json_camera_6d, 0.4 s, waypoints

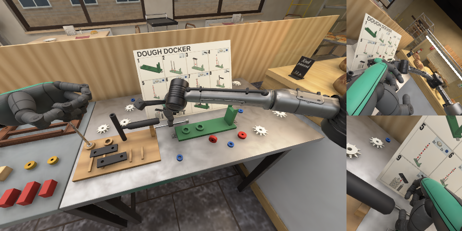R -19 20 528, 4 73 69, -22 -66 72, 14, tips 17 26 106, 17 67 108, 6 44 74, -10 40 66, -22 39 59. L -167 -11 214, 92 30 -25, -39 59 -70, 16, tips 17 -25 107, 17 -69 108, 6 -43 74, -10 -40 66, -21 -39 60. Base. Head 8 28. Camera 411, -4 -72 -69
{"right": {"position": [-0.019, 0.020, 0.528], "rotation": [-0.975, 0.175, -0.134, -0.217, -0.664, 0.715], "gripper": 0.014, "thumb": [0.017, 0.026, 0.106], "index": [0.017, 0.067, 0.108], "middle": [0.006, 0.044, 0.074], "ring": [-0.010, 0.040, 0.066], "little": [-0.022, 0.039, 0.059]}, "left": {"position": [-0.167, -0.011, 0.214], "rotation": [0.062, -0.745, -0.664, -0.391, 0.594, -0.703], "gripper": 0.016, "thumb": [0.017, -0.025, 0.107], "index": [0.017, -0.069, 0.108], "middle": [0.006, -0.043, 0.074], "ring": [-0.010, -0.040, 0.066], "little": [-0.021, -0.039, 0.060]}, "base": [0.000, 0.000, 0.000], "head": [0.140, 0.484]}

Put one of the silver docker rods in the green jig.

{"right": {"position": [-0.017, 0.041, 0.548], "rotation": [-0.974, 0.174, -0.145, -0.225, -0.664, 0.713], "gripper": 0.012, "thumb": [0.017, 0.028, 0.106], "index": [0.018, 0.066, 0.108], "middle": [0.006, 0.044, 0.075], "ring": [-0.011, 0.040, 0.066], "little": [-0.021, 0.039, 0.059]}, "left": {"position": [-0.167, -0.011, 0.213], "rotation": [0.062, -0.745, -0.664, -0.391, 0.594, -0.703], "gripper": 0.016, "thumb": [0.017, -0.025, 0.107], "index": [0.017, -0.069, 0.108], "middle": [0.006, -0.044, 0.073], "ring": [-0.010, -0.040, 0.066], "little": [-0.021, -0.039, 0.060]}, "base": [0.000, 0.000, 0.000], "head": [0.140, 0.484]}
